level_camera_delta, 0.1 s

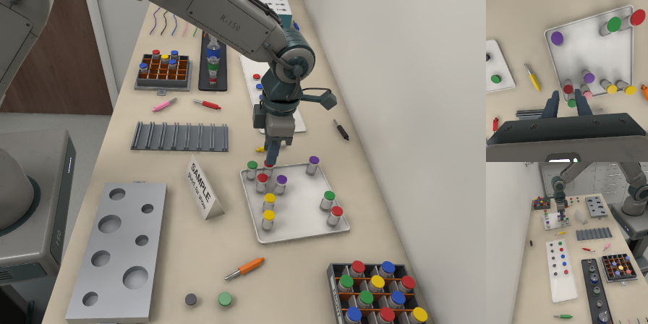R 94 508 519, -1 100 1, 5 1 -100, 30. Camera 587, 5 72 69, 100 -7 0

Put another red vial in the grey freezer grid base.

R502502497500500500500
